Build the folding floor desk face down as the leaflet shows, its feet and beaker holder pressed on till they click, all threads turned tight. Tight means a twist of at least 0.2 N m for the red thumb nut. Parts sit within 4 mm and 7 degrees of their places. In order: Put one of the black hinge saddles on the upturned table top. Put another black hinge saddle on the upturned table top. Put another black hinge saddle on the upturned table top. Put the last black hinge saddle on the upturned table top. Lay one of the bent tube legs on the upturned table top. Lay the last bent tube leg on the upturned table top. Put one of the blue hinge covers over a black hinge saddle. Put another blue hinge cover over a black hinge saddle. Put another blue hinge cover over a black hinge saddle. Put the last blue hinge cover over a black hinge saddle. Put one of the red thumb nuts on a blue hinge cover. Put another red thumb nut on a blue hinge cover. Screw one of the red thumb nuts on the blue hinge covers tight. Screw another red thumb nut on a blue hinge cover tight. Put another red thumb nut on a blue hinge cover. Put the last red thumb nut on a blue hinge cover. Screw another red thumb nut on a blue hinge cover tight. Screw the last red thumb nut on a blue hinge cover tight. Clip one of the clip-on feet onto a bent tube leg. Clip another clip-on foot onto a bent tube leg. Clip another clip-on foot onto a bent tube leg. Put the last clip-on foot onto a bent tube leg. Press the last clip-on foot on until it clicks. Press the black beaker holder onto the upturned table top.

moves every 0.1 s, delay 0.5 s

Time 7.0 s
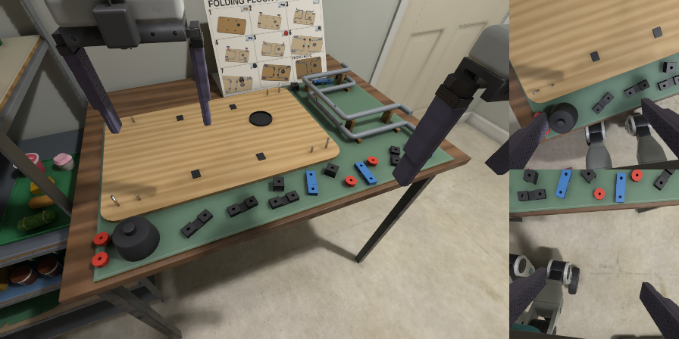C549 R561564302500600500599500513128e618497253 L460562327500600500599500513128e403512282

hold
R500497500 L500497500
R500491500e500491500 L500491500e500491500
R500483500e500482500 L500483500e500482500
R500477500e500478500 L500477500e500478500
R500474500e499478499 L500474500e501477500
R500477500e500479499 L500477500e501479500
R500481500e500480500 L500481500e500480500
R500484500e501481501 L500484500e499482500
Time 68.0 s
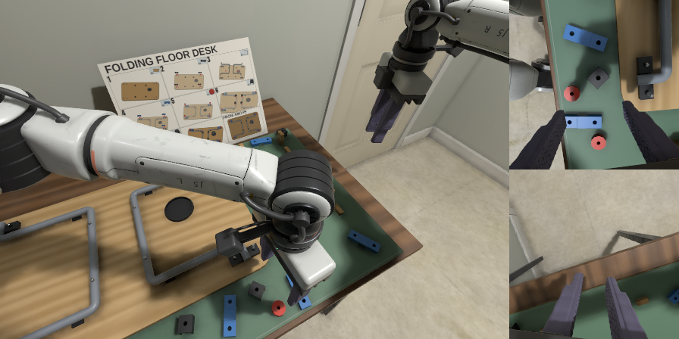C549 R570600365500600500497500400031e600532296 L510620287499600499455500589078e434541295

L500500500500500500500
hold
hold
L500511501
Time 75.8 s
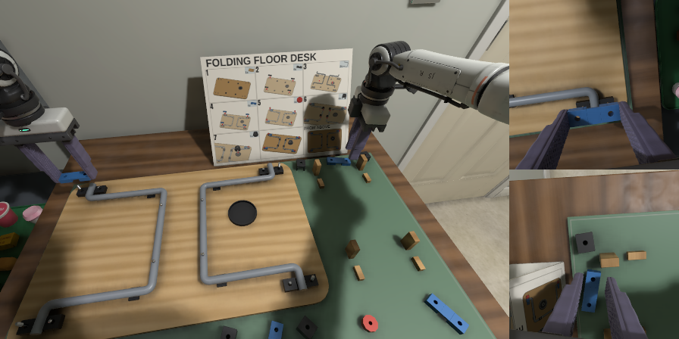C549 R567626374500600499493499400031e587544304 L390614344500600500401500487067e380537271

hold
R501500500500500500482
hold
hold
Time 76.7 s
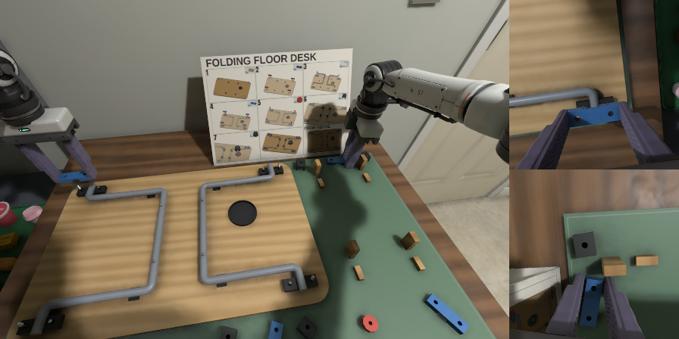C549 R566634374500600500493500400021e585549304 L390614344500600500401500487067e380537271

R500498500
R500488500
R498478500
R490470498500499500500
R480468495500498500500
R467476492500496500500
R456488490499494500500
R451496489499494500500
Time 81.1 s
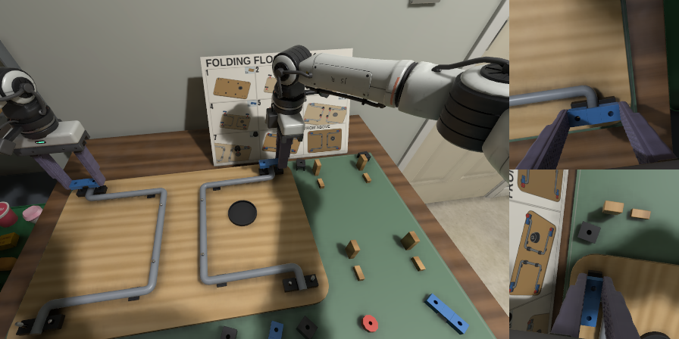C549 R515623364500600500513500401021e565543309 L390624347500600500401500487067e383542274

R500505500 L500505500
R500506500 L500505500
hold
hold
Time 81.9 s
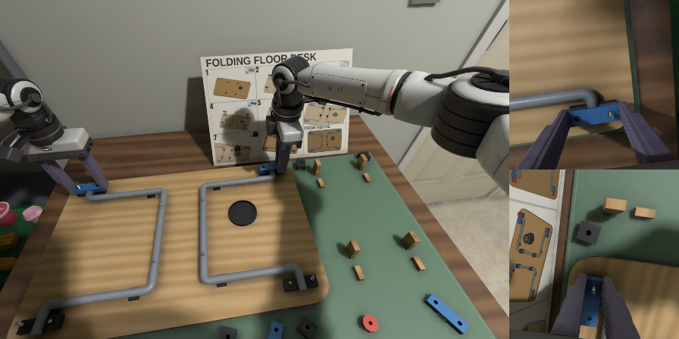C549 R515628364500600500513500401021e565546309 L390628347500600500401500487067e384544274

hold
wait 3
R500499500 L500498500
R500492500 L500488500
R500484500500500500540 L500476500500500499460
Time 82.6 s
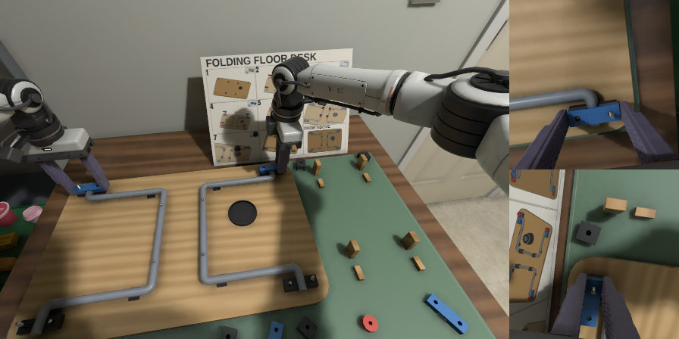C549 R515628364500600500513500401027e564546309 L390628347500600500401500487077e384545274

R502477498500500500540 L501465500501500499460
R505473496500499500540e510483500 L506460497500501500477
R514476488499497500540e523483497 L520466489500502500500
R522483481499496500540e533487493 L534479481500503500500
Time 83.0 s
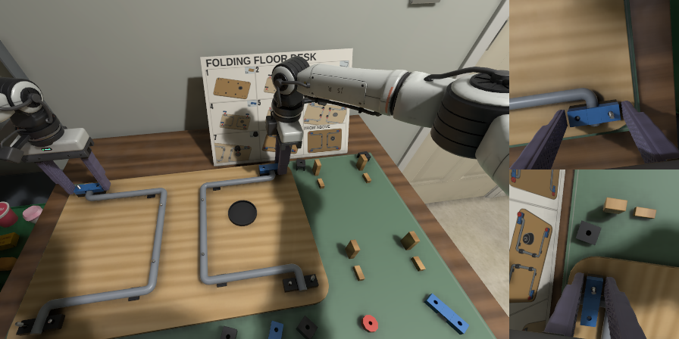C549 R515628364500600500513500401029e564546309 L390628347500600500401500487076e384544274

R528492477500495500523 L542492477499505500500
R529498475500494500500 L545501476499505500500
R529503474499494500500 L546506475499505499500
R529504474499494500500 L546507475500505499500
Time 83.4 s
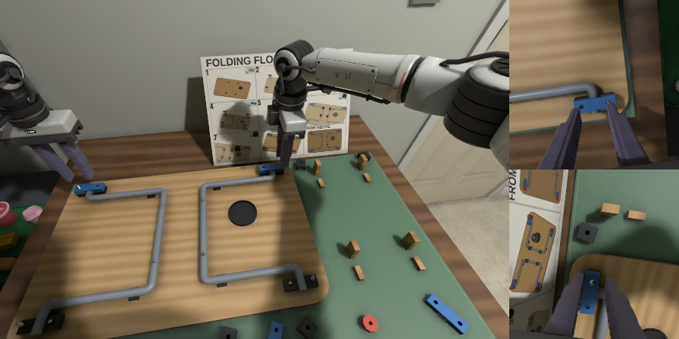C549 R516619363500600500513500401033e568541309 L391614347500600501401500488036e382538272

R530503474499493500500 L546506476500505499500
R530503475499493500500 L546506476499505500500
R529503475499494500500 L546506475499505500500e509498510
R529503474499494499500 L545506475499505499500e511497511
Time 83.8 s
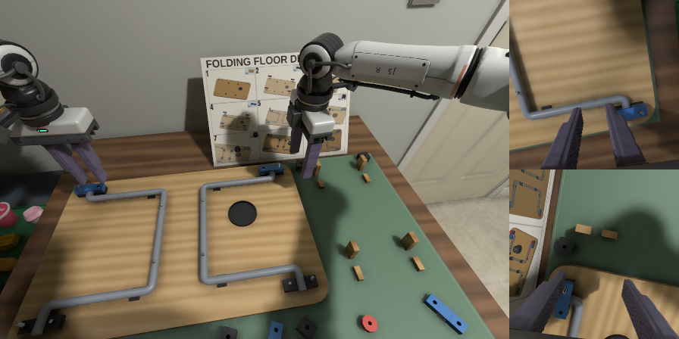C549 R527615354500600501521501402078e584537305 L408610337500600501400500494032e378535268

R529503474500494499500e528500476 L545505476500505499500e513499513
R530503474499494500500e528499474 L545505476500505500500
R529502475499494500500e526499473 L546504476500505499500
R529504475499494500500 L546506475499505499500
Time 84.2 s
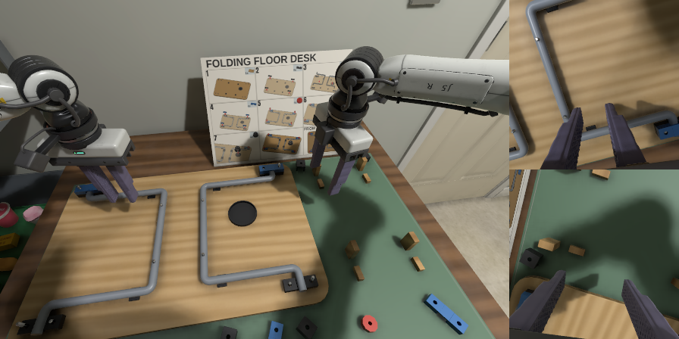C549 R540616342499600500531500405078e599537297 L428612326500600501400500502032e379536270

R529503475500494500500 L545506476499505500500
R530503474500493499500 L545505476500505500500
R529504475499494499500 L546505475500505499500
R527503476499494500500 L545505475500505499500
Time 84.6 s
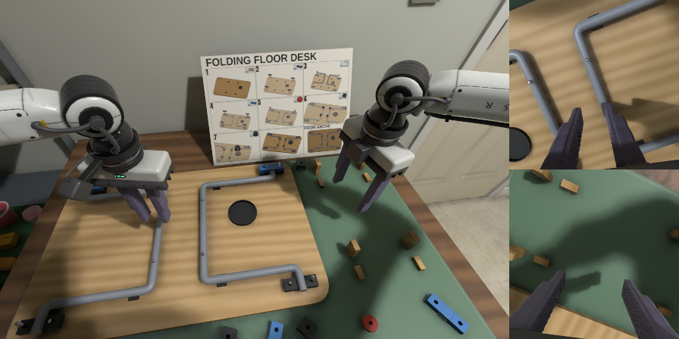C549 R553617330500600500540500408078e612537286 L448614315500600501400500509032e385535275

R525502478499494500500 L544506477500505500500
R523502480500495500500 L542505478500505500500
R519502484500496500500 L536504481500504499500
R516502487499497499500 L529503484500503499500
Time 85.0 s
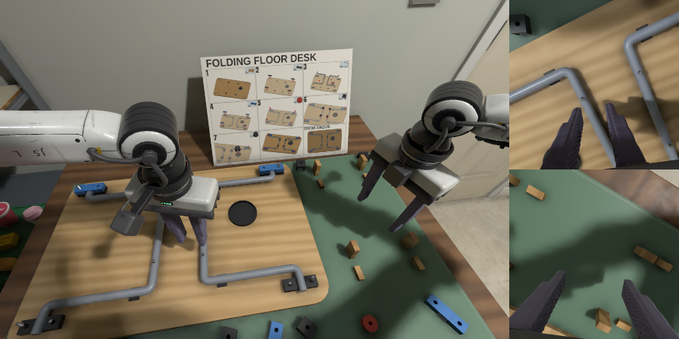C549 R566619319500600501549501413078e623538271 L468617304500600500401500517032e397536284

R512501489499498499500 L522503488
R509501492500498500500 L517502492500502500500
R505501496500499500500 L509501496
hold
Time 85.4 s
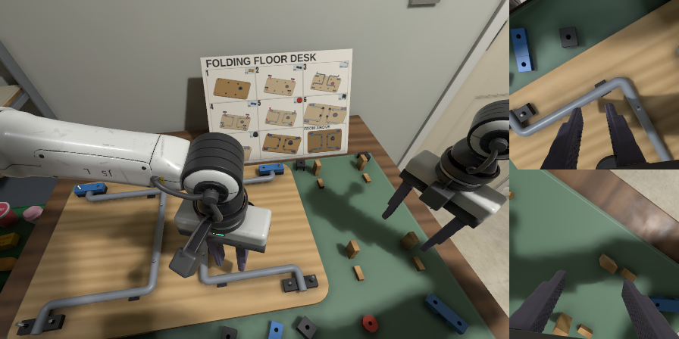C549 R577620309499600500556501417078e629539256 L487619293500600500403500525032e413539291

R500500500
hold
B499500500
B491500500
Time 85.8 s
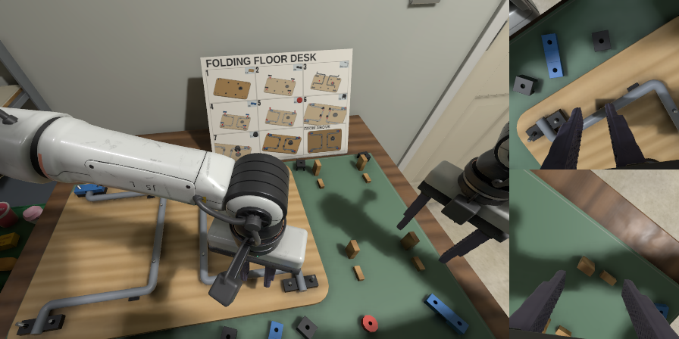C549 R582620304500600500559500419078e632540249 L498620287500600500404500528032e424540294

B476500500
B461500500
B451500501
B449500501
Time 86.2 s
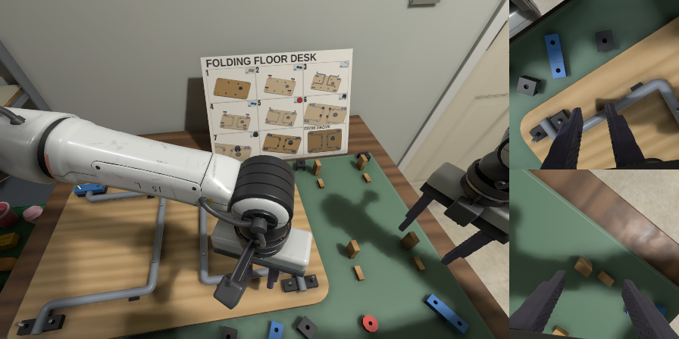C549 R583620304500600500559500420078e632540248 L498620287500600500404500528032e425540294

L500500500 B454500501
B466500500
B483500500
hold
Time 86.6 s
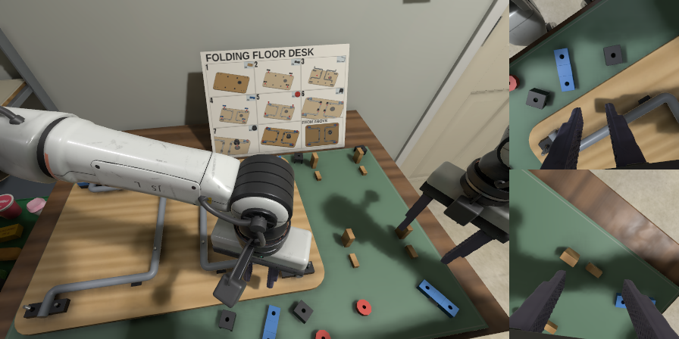C549 R583621303500600499559499419078e632540248 L498620287500600500404500528032e424540293

hold
hold
hold
hold
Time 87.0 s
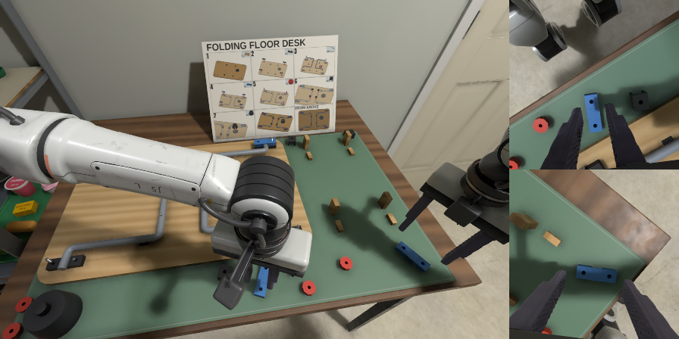C548 R583620304500600500559500419078e631540249 L498620287500600501404500528032e424540295

hold
R500511501 L500511500
R499521501 L501521500
R499525501 L501526500
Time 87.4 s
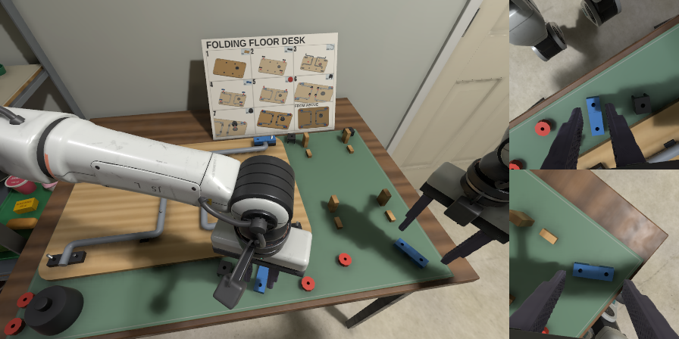C549 R583620304500600500559500419078e632540248 L498620287500600500404500528032e424540294

R499525500 L500525500
R500520500 L500520499
R500514500 L500514500
R500507500 L500507500
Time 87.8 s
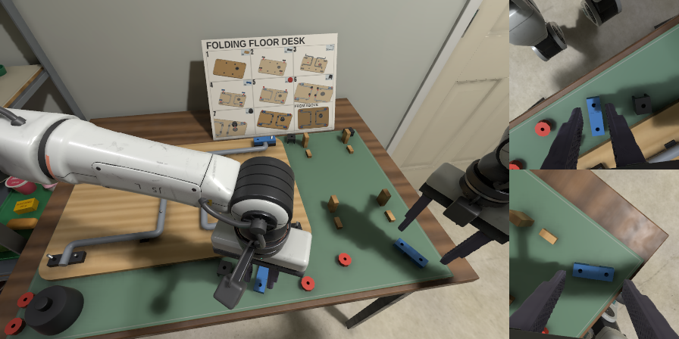C549 R583622304500600500559500419078e631540249 L498622287500600501404500528032e425541294

R500502500 L500502500
hold
R500500500500500500482 L500500500500500500482
hold
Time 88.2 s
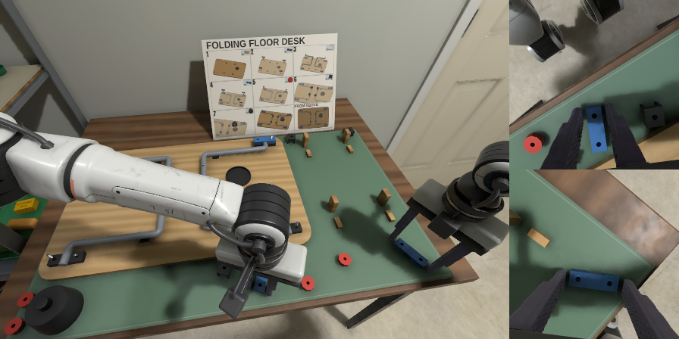C549 R582633304500600499559499420078e631541252 L498633287500600500404500528032e426547293

hold
hold
hold
hold
hold
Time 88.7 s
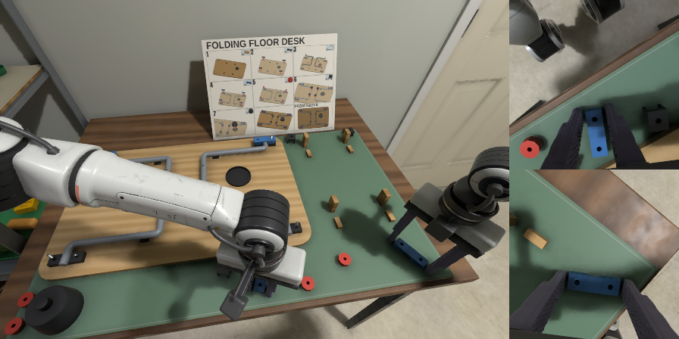C549 R582635304500600500559500419078e631541253 L498634287500600500404500528032e426548293

R500500500501500500492 L500500500500500500490
R500499500 L500498500
R499493501 L499488500
R497487501 L495478501
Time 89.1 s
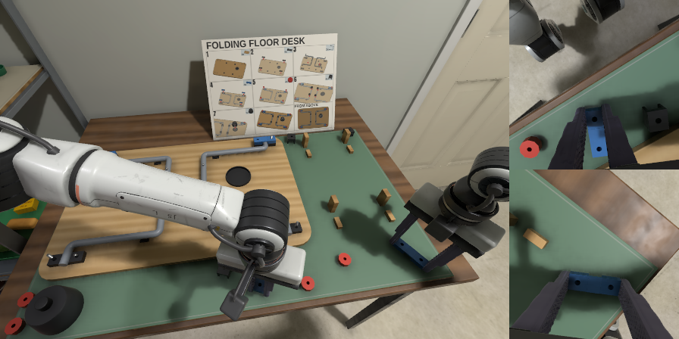C549 R582635304500600500559500419067e631541253 L498634287500600500404500528021e426548293

R491484502499497500500 L481474502499504500500
R483484503499493500500 L466477503499509500500
R474486506500489500500 L455485505500513500500
R469490507500486500500 L449493505500515501500
R467493508500485500500 L447498505499515501500
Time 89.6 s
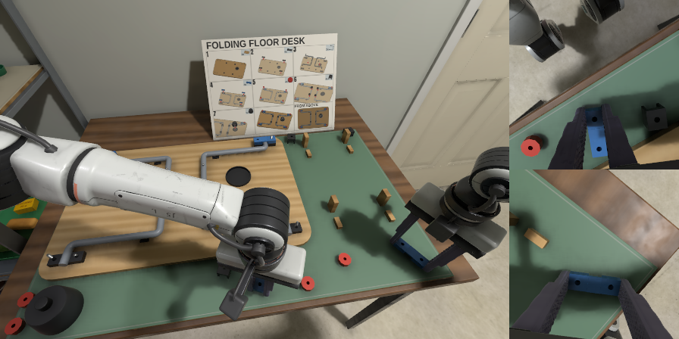C549 R582633304500600501559500419067e631541252 L498632287500600501404500528021e425547293

R466495508500484500500e485497533 L447499506499515501500e453491473
R465496508500484501500 L447498506500516500500e454491469
R465495508500485501500 L447498505500516500500e458493466
R465495508500485500500 L447498505500516501500
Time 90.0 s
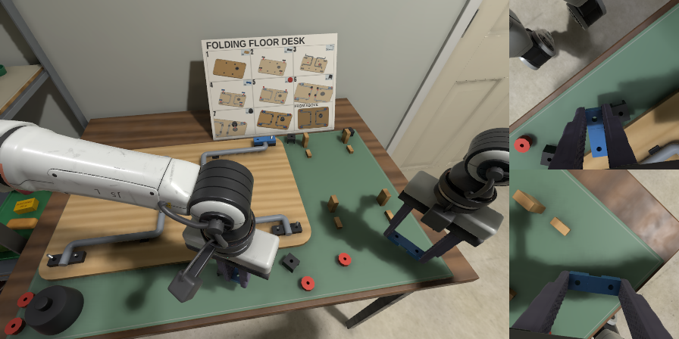C549 R575627306500600500567500426067e629541257 L485623289501600501408500540021e411540290

R466495508500484500500 L447498506500516501500
R466495508500484500500 L447498506500516501500
R466496508500484501500 L447498506500516501500
R465496508501484501500 L447498506500516501500
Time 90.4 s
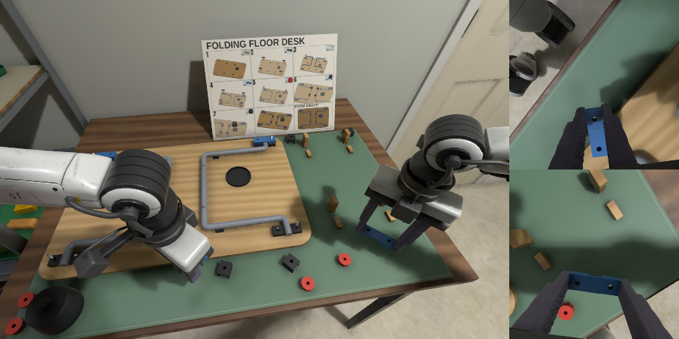C549 R560624309500600500583500444067e623540271 L462622291501600500420501560021e389537279

R465495508501485501500e472496524 L448499506500516500500
R467495507500485500500 L448499505500516500500
R469496507500486500500 L447498505500516501500
R472497507500488500500 L449498506500516501500
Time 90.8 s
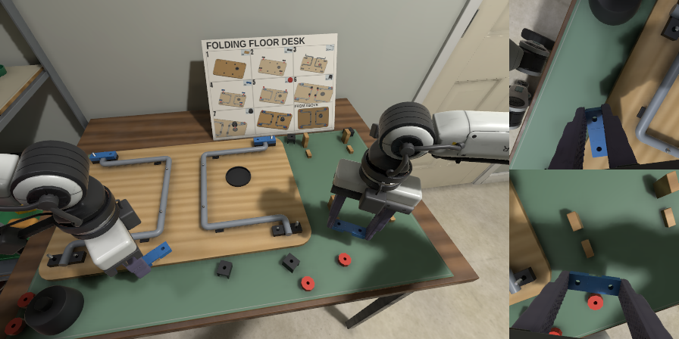C549 R545622313500600499594499465067e613540285 L438621294501600500437500578021e372536261

R476497505500489501500 L452498505500515501500e495499479
R480498504500490501500 L458498504500513501500e496498483
R483499504501492500500 L465498504500511501500e498498489
R487501504501494500500 L473499503500508501500e499499494
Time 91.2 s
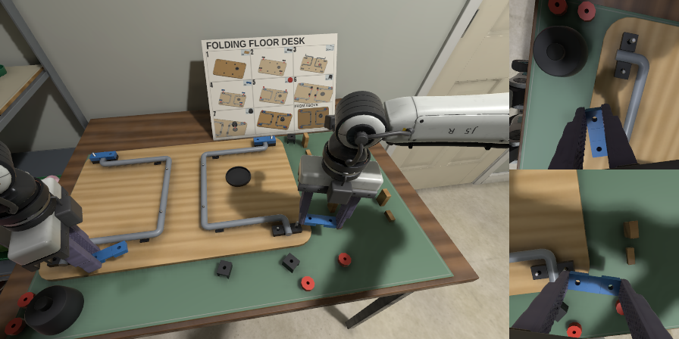C549 R530620317500600500599500489067e601539296 L415620297501600500457500590021e363536244

R491501503500496500500 L481499503500506500500e499501495
R495501501 L490500501
L497500500
hold
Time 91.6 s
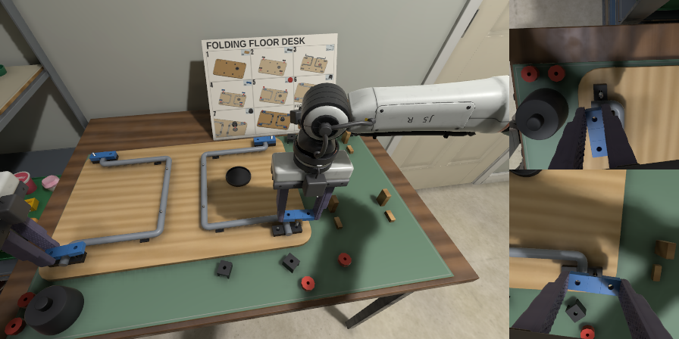C549 R519619319500600499600500506067e591539302 L394619299501600500478500598021e360536234

hold
hold
hold
L501501501
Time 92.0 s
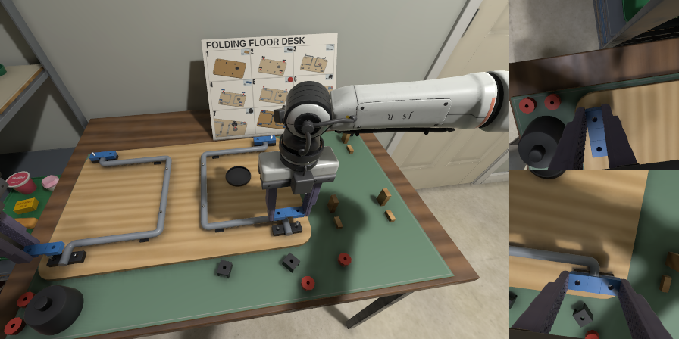C549 R515619320500600500599500513067e587539304 L385619300501600500487500599021e360536231

L503501501
R500501499 L505502501
R501502497500499500500 L505502501
R501503496 L505502500
R501503495 L505502500501500500500
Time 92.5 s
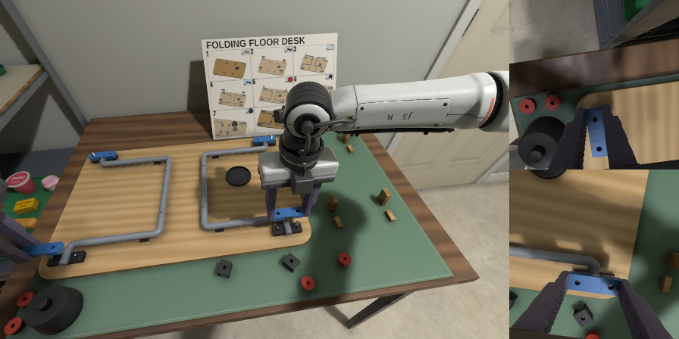C549 R515619320500600500599500513067e587539304 L385619300500600500487500599021e360536231

R500503495 L505503501
R500504496 L505503501
R500505497 L504504500
R500505498 L502505500
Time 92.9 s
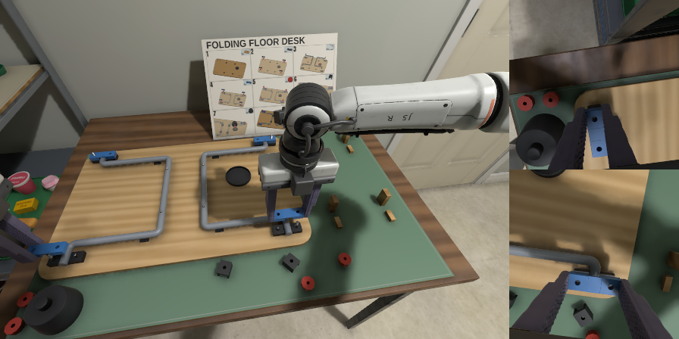C549 R515619320500600500599500513067e587539304 L387619301500600500487500599021e360536233

R500505500 L501505500
R500505500 L500505500
R500505500 L499506500
R500506500 L499506500
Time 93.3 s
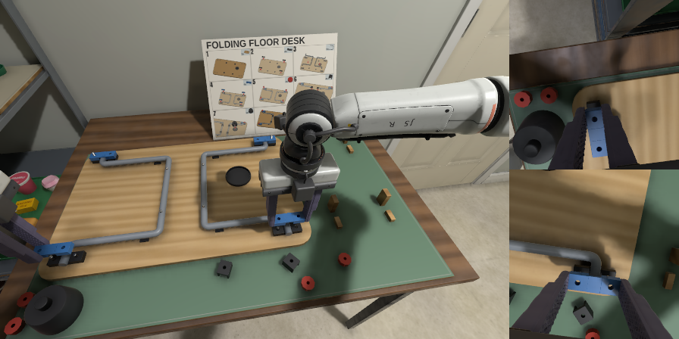C549 R515621318500600500599500513067e587540303 L389621301500600501487499599021e360536233

R500506500 L500505500
R501506500 L500505500
R500505500 L500506500
R500505500 L500506500
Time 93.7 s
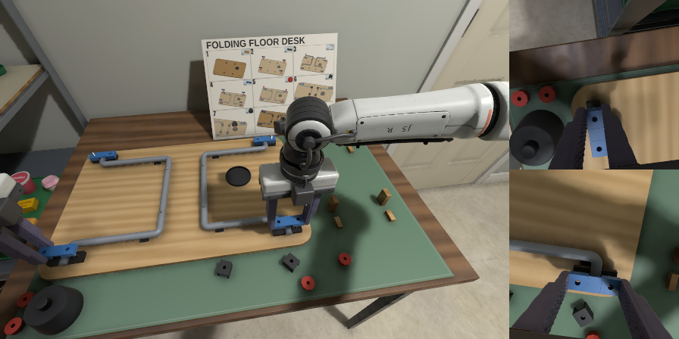C549 R515623317500600500599500513067e587541303 L390623301500600501487499599021e360537234

R500505500 L500505500
R500506500 L500505500
R500504500 L500504500
R500502500
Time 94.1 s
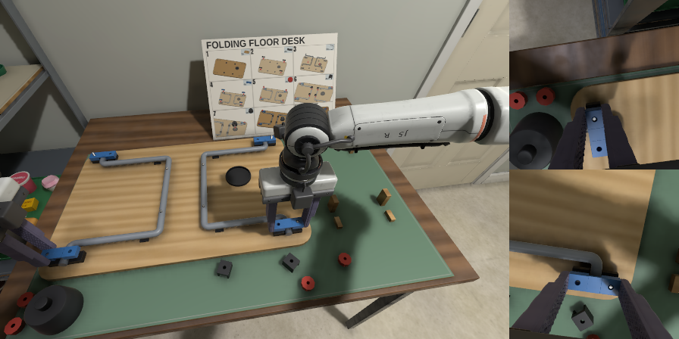C549 R515626317500600500599500514067e587542303 L389625301500600500487500599021e360537234

hold
hold
hold
hold
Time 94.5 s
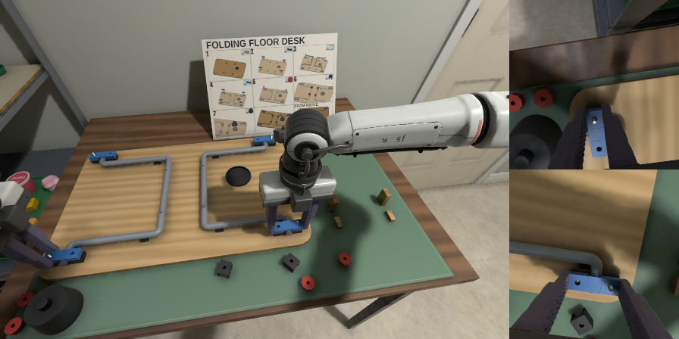C549 R515628317500600500599500513067e587544303 L389628301500600500487500599021e360538235

L500500501
hold
hold
R500501500500500500510 L500500501500500500510
R500501500500500500509 L500500501500500500508
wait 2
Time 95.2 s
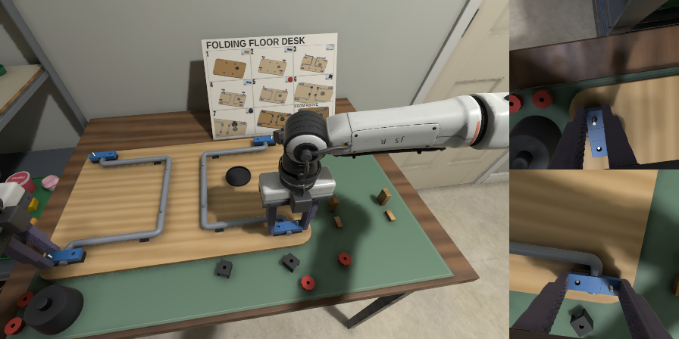C549 R515628317500600500599500513067e587544304 L389628301500600500487500599021e360538235

R500499500 L500498500
R500493500 L500488499
R500487500 L500477499500499501508
R500482500 L499472494500494501500
R500479500500500500461 L498473490499488500500
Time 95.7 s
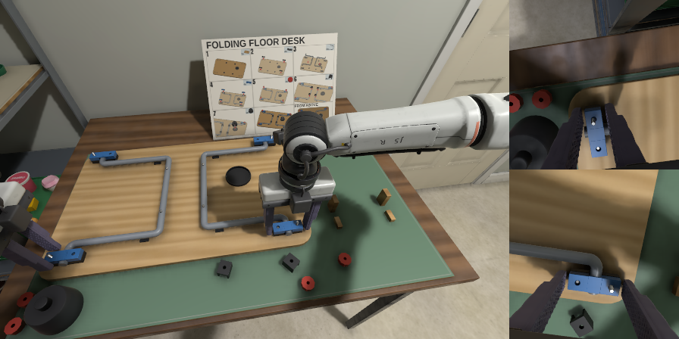C549 R515629317500600500599500513077e587544304 L389628301500600500487500599030e361538235

R501476496 L497483488499477500500
R502476491500498500500e505485498 L498494489500467500500e500500494
R505484482500493500500 L498500489500463500500e499499488
R508494474500489500500 L498502489500463499500
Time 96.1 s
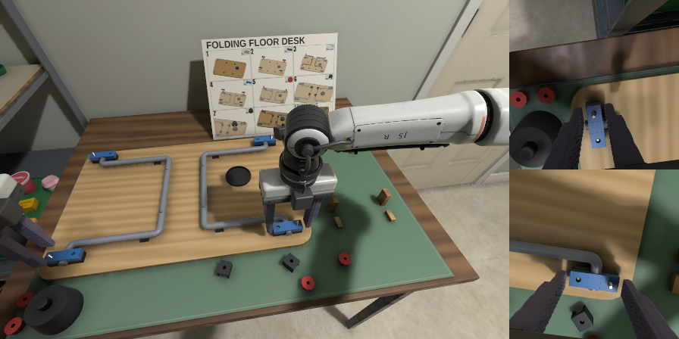C549 R515625317500600500599500513076e587542303 L389621301499600501485499599029e360537234

R509502471499487500500 L497503489500462500500
R508506472499487500500 L497503489499462500500
R507509473500488500500 L497504490500462500500
R507508475500488500500 L498504491500463500500
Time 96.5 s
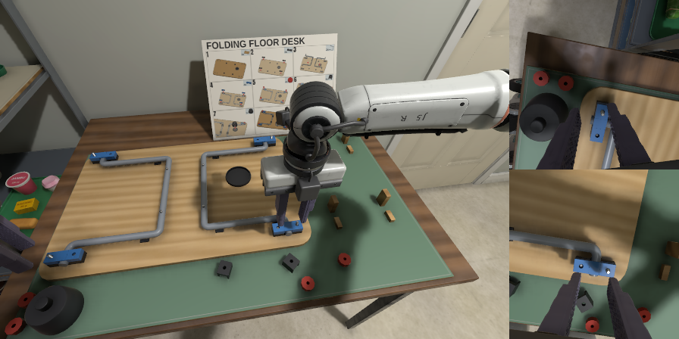C549 R516615315500600500599500516037e589538303 L388616296499600500448500586037e359537229

R506507478500490500500 L498504490500463500500
R505506481499491500500 L498504490500462500500
R505505484499492500500 L498505490500462500500
R504505486500494500500e501499499 L498505490500463500500
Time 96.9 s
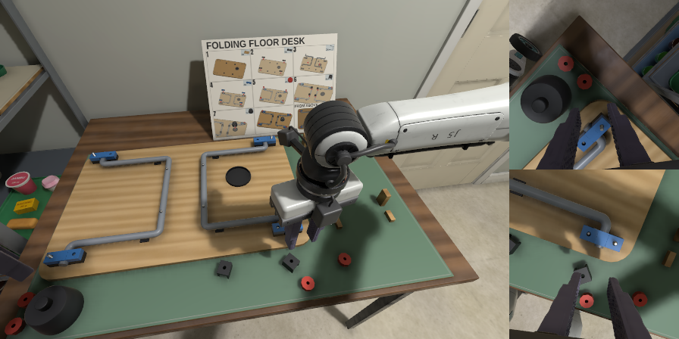C549 R519616302500600500594500535037e593537300 L387617291500600499410500543037e359537224

R503504489500495499500 L498504491500463500500
R502502492500496499500 L498504491500465500500
R501501495 L499503494500478500500
hold
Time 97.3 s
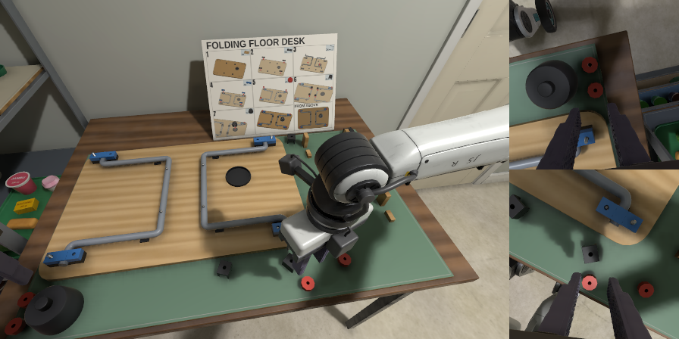C549 R522619293499600500587501549037e596539299 L386619287500600500401500487037e358539219

hold
hold
hold
hold
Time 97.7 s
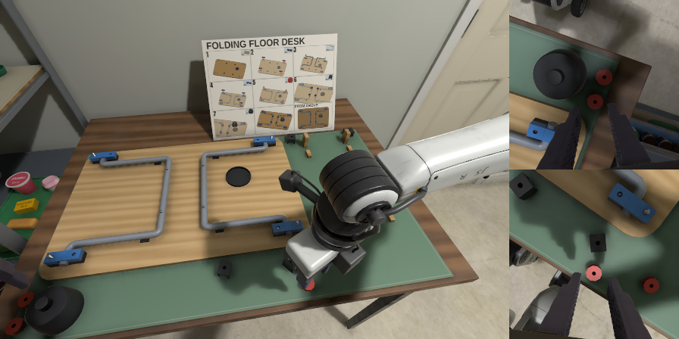C549 R523621288500600500584500555037e596539299 L385621283500600500420500439037e358539215

R500500501
hold
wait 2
R500511500 L500510500500497500500
R500521500500499500500 L500521500500495500500
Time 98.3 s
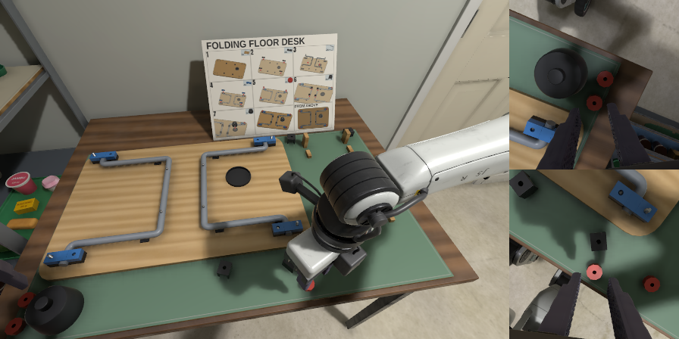C549 R523621288500600500584500555037e596539299 L385621283500600500422500438037e358539214

R500525500 L499525499500496500500
R500525500500499501500 L500524499
R500520500 L500520499
R500514500500500500483 L500514500500500500482
R500507500 L500507500
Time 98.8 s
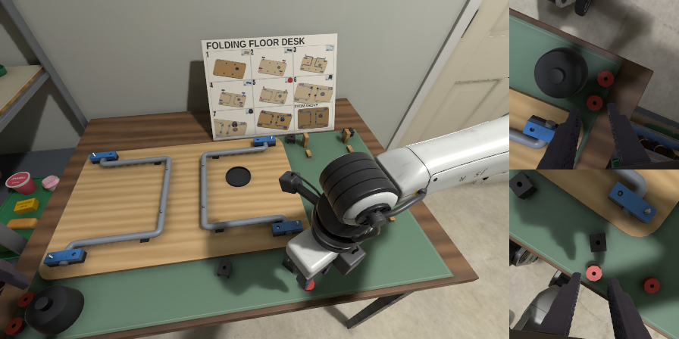C549 R523622288500600500584500555037e596540299 L385622283500600500423500436037e358540215

L500502500
hold
R500500500
hold
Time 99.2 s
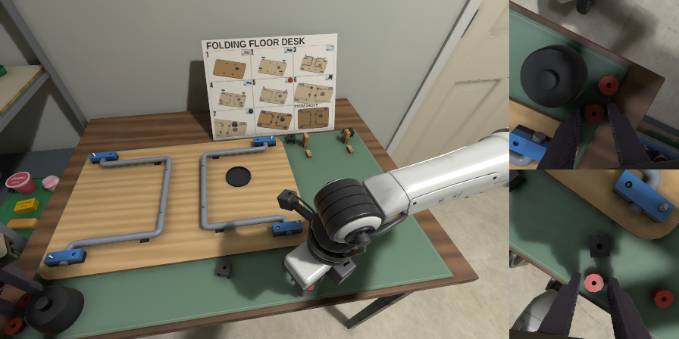C549 R523633288500600500583500556037e595546299 L385633283500600500425500434037e358541217

L500500500500500500493
R500500500500500500493 L500500500500500500504
R500498500500500500504 L500498500
R500490500 L500488500
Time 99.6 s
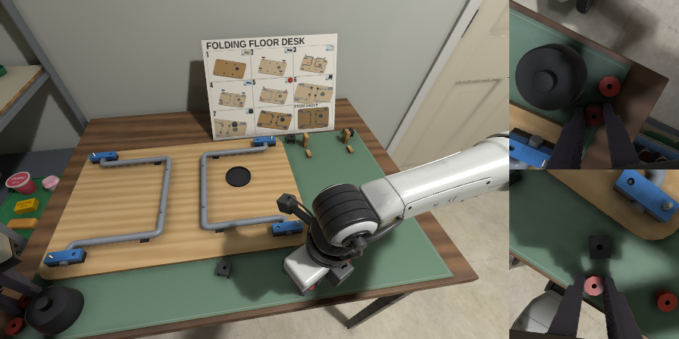C549 R523635288500600500583500556025e595547299 L385634283500600500425500434025e358541218

R499481502 L500476501500499500500
R498474510500498500500 L502465503500498500500
R497473520500496500500 L504460508500494500500
R495479532500493500500 L510466521500484500500
R494487540500491500500 L516478533499476500500
R493493542500490500500 L517492535499475500500
